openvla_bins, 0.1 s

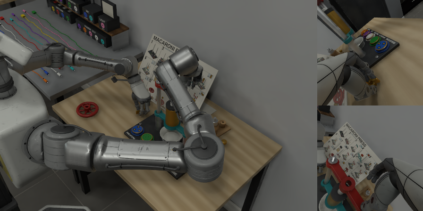R 113 -65 1268, 0 74 68, 41 -62 67, 58, tips 12 10 134, 25 84 135, 7 84 135, -11 44 71. L -87 27 1600, -2 74 67, -63 -53 57, 12, tips 16 -35 133, 26 -62 135, 6 -63 135, -11 -47 60. Base. Camera 1869, 2 -74 -67

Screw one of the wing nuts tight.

132 128 128 128 128 128 113 128 130 127 128 128 128 128 128 128 128 128 128 128 128 128 128 128 128 0 128 128 128 128 128 128 128 128 128 128 128 128 128 128 128
